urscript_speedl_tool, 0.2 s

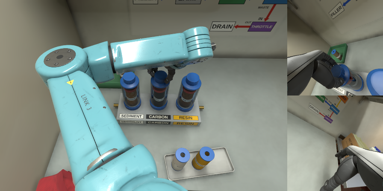R 514 413 138, 0 100 0, 53 0 85, 96, tips 15 -12 123, 21 106 124, 4 106 125. L 50 450 399, 0 100 0, 70 0 -72, 39, tips 16 -21 124, 21 -74 125, 4 -74 125. Base. Camera 671, -2 82 58, 100 2 0

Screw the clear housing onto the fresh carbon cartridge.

speedl(in_tool([0.000, 0.000, 0.000, 0.00, 0.00, 0.00]), a=5) # right
rq_move(0) # right
set_thumb([0.000, 0.000, 0.000]) # right
set_index([0.000, 0.000, 0.000]) # right
set_middle([0.000, 0.000, 0.000]) # right
speedl(in_tool([0.000, -0.004, 0.005, 0.01, -0.01, 1.77]), a=5) # left
rq_move(200) # left
set_thumb([0.009, -0.092, -0.036]) # left
set_index([-0.004, 0.062, -0.021]) # left
set_middle([0.000, 0.036, -0.008]) # left
set_base([0.000, 0.000, 0.00])
